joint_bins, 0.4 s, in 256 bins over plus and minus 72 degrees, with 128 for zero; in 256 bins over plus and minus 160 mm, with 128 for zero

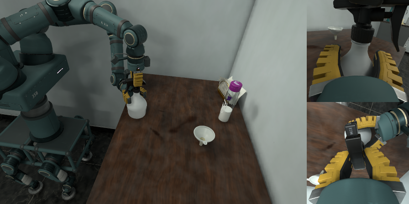R joints -53 86 -85 80 67 77 -49, 622 -34 191, 0 0 -100, -43 90 0, 19. L joints 15 73 15 102 122 63 -17, 622 -35 101, 66 -75 5, -75 -67 0, 58. Torso joints 116. Camera 774 -708 642, -8 77 -64, 99 14 4

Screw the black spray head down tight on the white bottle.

128 134 121 128 135 133 206 16 128 128 128 128 128 128 128 140 128
